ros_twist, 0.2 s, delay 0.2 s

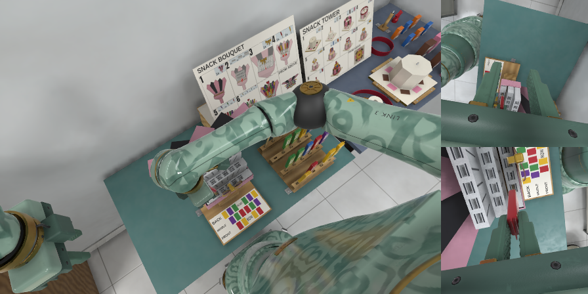R 373 73 287, -1 -16 -99, -100 1 1, 12. L 365 320 473, 0 -1 -100, 100 -1 0, 34. Base. Camera 190 105 905, 38 -21 -90, -58 -82 -5

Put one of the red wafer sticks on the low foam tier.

right_twist: {linear: {x: 0.002, y: 0.001, z: -0.003}, angular: {x: 0.04, y: 0.03, z: 0.00}}
right_gripper: {position: 0.027}
left_twist: {linear: {x: 0.000, y: 0.000, z: 0.000}, angular: {x: 0.00, y: 0.00, z: 0.00}}
left_gripper: {position: 0.034}
cmd_vel: {linear: {x: 0.000, y: 0.000}, angular: {z: 0.00}}
